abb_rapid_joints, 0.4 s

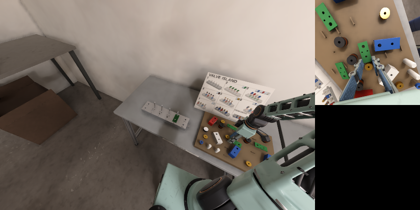R joints 39 39 20 115 -25 30 -73, 437 -170 27, 0 0 -100, -95 31 0, 31. Torso joints 436. Base. Head 24 50. Camera -9 166 694, 59 26 -77, 40 -92 0
MoveAbsJ [39.2,39.4,19.8,114.7,-25.1,29.9,-73.5], vmax, fine, tool0;
g_MoveTo 30.9;
Set_torso [436.1];
Set_base [0.0,0.0,0.0];
Set_head [23.7,50.1];

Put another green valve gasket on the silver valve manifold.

MoveAbsJ [39.7,29.7,24.0,115.4,-19.2,38.5,-71.4], vmax, fine, tool0;
g_MoveTo 21.6;
Set_base [-0.1,-0.2,0.0];
